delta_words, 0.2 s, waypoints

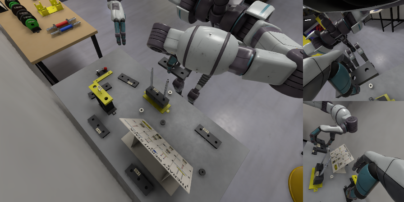R -144 492 675, 3 95 -31, 12 -31 -94, 66, tips 21 14 153, 29 101 155, 6 101 155. L 136 545 529, 1 100 2, -67 2 -75, 50, tips 21 -22 153, 30 -91 155, 6 -92 154. Base. Camera 881, 3 87 50, 100 -3 0

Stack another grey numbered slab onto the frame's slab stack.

R right 1 up 1 tipaway 0 close 1t500500500m500500500 L left 48 up 19 near 15 tipnear 1 cw 3 close 15t504463491i499524494m500513496 B500500500
